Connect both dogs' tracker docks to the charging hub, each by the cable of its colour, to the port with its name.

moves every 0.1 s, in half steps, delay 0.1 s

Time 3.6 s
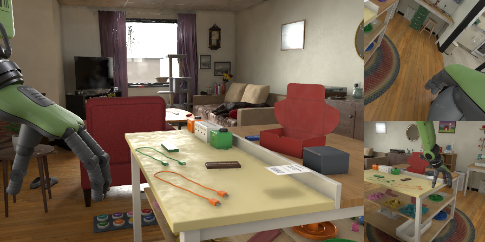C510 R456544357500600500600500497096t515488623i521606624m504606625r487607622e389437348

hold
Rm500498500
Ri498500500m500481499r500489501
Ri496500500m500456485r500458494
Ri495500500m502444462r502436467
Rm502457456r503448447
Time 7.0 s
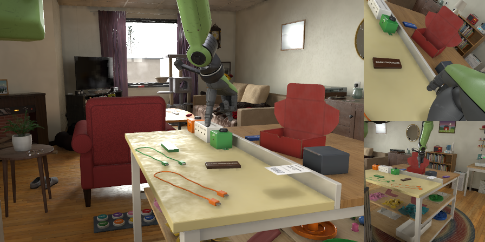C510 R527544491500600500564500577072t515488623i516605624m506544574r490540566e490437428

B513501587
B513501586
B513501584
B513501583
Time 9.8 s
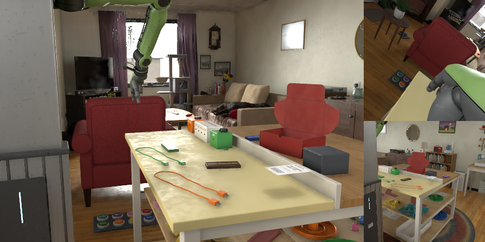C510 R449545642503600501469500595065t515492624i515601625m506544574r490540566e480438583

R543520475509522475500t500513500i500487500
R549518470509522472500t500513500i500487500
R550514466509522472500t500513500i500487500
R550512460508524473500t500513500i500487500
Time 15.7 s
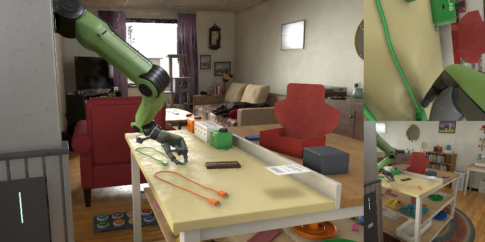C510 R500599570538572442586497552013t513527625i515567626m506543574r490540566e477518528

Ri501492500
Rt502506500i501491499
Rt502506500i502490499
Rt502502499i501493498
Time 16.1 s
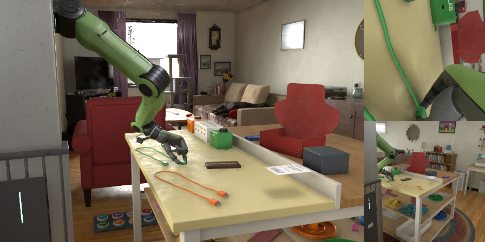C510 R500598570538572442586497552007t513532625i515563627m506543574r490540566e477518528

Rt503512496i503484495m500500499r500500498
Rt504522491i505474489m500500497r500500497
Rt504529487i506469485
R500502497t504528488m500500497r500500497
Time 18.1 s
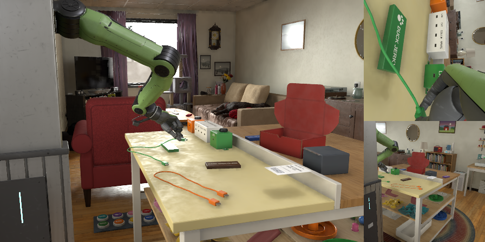C510 R500581601562571468543503590005t514532625i516560626m507545563r490543556e487501541

R493490565499464504500
R495492564499464504500
R495492564497464503500
R495490564499464501500t502517495i502484494
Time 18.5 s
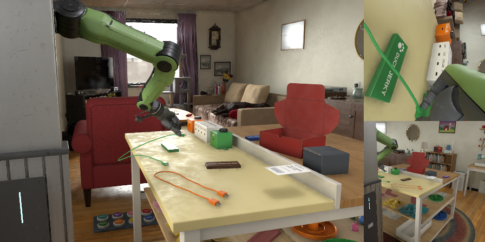C510 R499580616566573484517505598005t514532625i516560626m507545563r490543556e489497546

R493490562500464503500t502515495i502485495
R493490562499462501500t503517494i503484494
R492490561500462500500t502515495i502485495
R492492561503464500500t503517495i503484495
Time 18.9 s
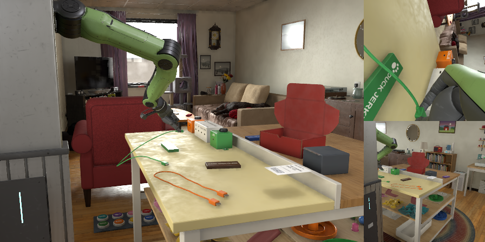C510 R498578630568574502489507599005t514532624i516560626m507545563r490543556e489495549

R492492561504464499500t503519494i503481493
R492492558506464497500t503522492i504478491
R492494547506470497500t503524491i504475489
R494496534504478496500t504527489i505473488
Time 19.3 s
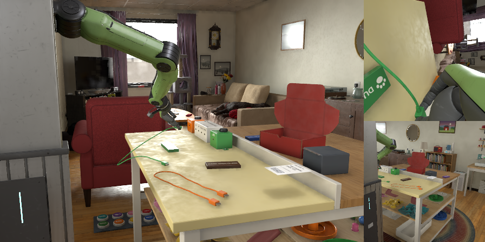C510 R496576643565573522463505593005t514533624i516560626m507545563r490543556e487498551

R497498520t503525490i504475489
Rt502517494i502483494m500500499
R499498501501500501500t502515496i502485495
Rt503514496
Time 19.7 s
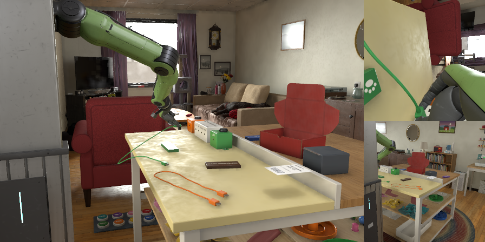C510 R495576648564571530454504589004t513533624i517560626m507545563r490543556e486500552

R500500500500500500500
Ri502485495
hold
hold
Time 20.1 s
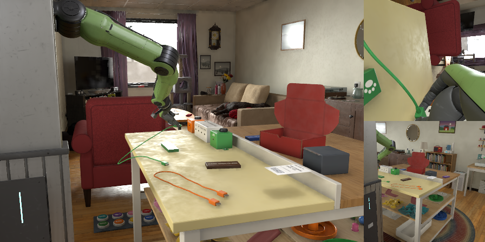C510 R495576648564571530454503589005t514532625i516560626m507545562r490543556e486500552

B506500498
B516500494
B528500489
B538499485
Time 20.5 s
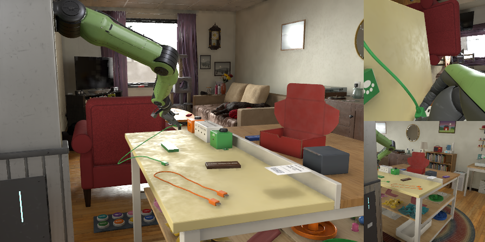C510 R495575650564571530455503589005t514532625i516560626m507545562r490543556e485500554

B548499482
B555499480
R500500500 B561499478
B565498476
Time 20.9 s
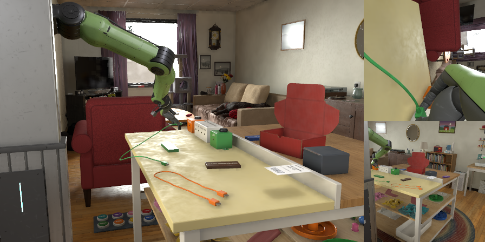C510 R496576663565571527459503591005t514532625i516560626m507545562r490543556e482500567

B566498476
B565499477
B563499479
B558499479
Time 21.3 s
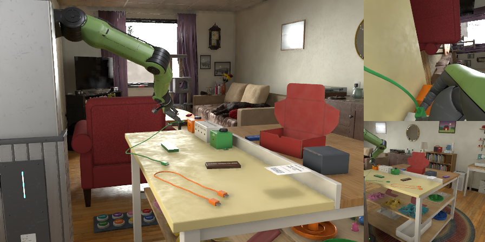C510 R499576681567571522466504594005t514532625i516560626m507545562r490543556e478500586

B551499480
B543499484
R500498497 B534499488
B522500493
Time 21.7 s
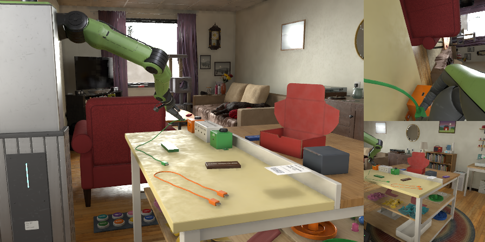C510 R502576695568571517472504596005t514532625i516560626m507545562r490543556e475500601

B510500498
hold
hold
hold
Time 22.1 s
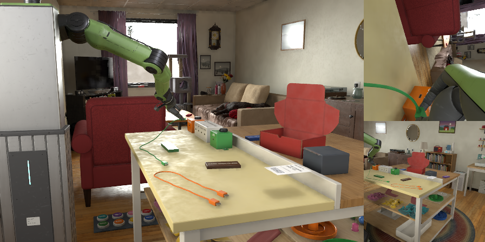C510 R503576699569571517473504596005t514532625i516560626m507545562r490543556e475500606

hold
hold
hold
hold
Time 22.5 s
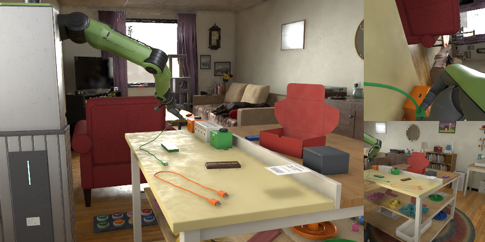C510 R503576699569571517473504596005t514532625i516560626m507545562r490543556e475500606

R506512494
R514528492501500501500
R524546488
R531556486503500503500t503516495i502486495
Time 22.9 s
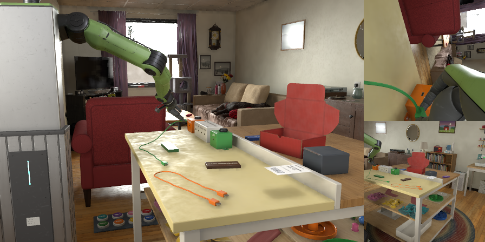C510 R504579698568571517473503596005t514532625i516560626m507545562r490543556e473503605

R531550489504500501500
R530536493504500501500
R524520499504500499500
R517506503
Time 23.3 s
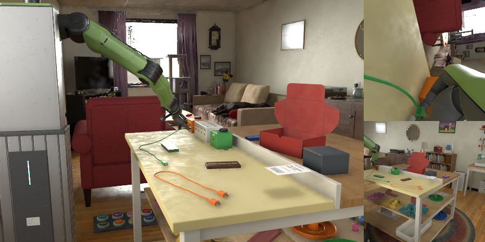C510 R511589695567572519473500596005t514532624i515560626m507545562r490543556e468513606

R508500503
hold
hold
hold
R503500500501498499500
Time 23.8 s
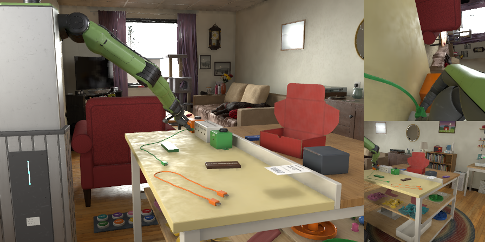C510 R513590696568571520473499596005t514532624i515560626m507545562r490543556e467514607

R508502500
R510502502501498499500
R510500502501498499500
R510500502501498499500
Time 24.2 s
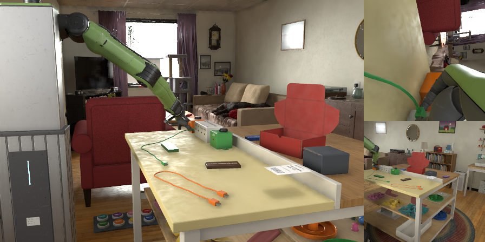C510 R515590696568570521472499596005t514532624i515560626m507545562r490543556e466515607

R510500502
R508500500500500497500t502518494i503483494
Rt501521492i503480492
Rt501523491i504477491
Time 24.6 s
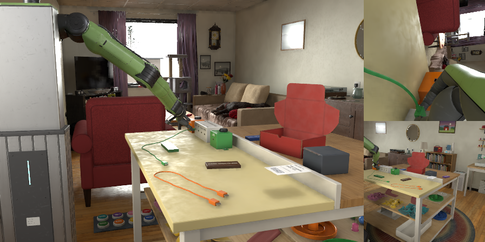C510 R516590696569569522470498596005t516533624i515560626m507545562r490543556e466515608

Rt501526490i505474489
R507502499t502532486i506468485m500500501
R510502499500498497500t503537481i508462479
R516502499499496493500t503538480
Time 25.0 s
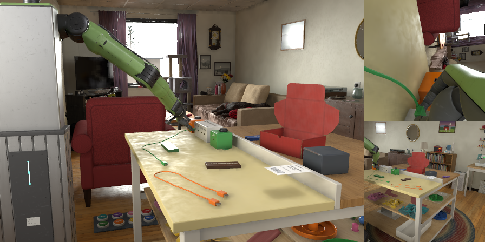C510 R516590696569569522470498596004t516533624i515560626m507545562r490543556e466515608

R518502499497496491500
R521502499496496490500t503537481i508461478
R523502500496496490500
R523504498497498491500
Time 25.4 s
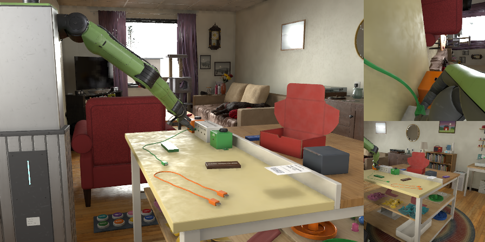C510 R518590697571566524467501594003t516535624i516560626m507545563r490543556e465516609

R523504498499498493500
R521506499499500496500t502536482i508459477
hold
hold
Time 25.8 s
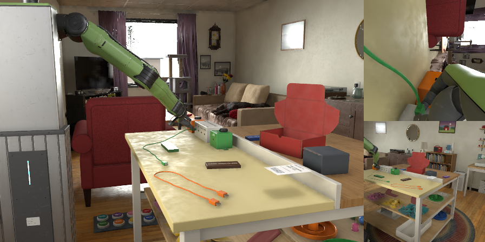C510 R518590697573563525465503594003t518535624i516561626m507545563r490543556e465517610

R511502497499504501500
R506502497500504506500
R500500497501504507500
R494498497500504506500
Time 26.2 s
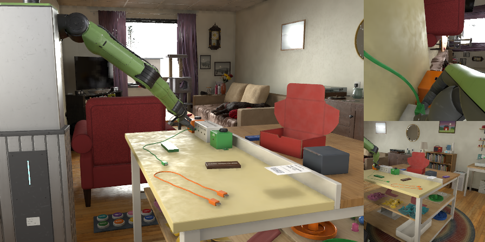C510 R518590697572565524466502594003t518535624i516561626m507545563r490543556e465516609

R494498497500504503500
hold
hold
R499498499t504535482
hold
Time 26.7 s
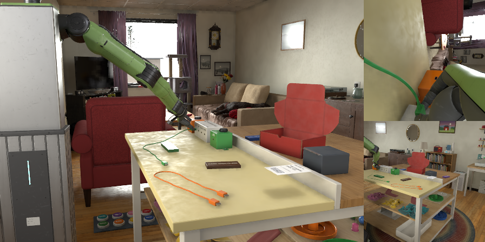C510 R518590696571567523468501595003t516535624i515561626m507545563r490543556e466515608

hold
hold
R499498499
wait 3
Rt505534483i508461479
Rt502517494i503479493
Rt500499500i500501500
Rt500499500i500502500
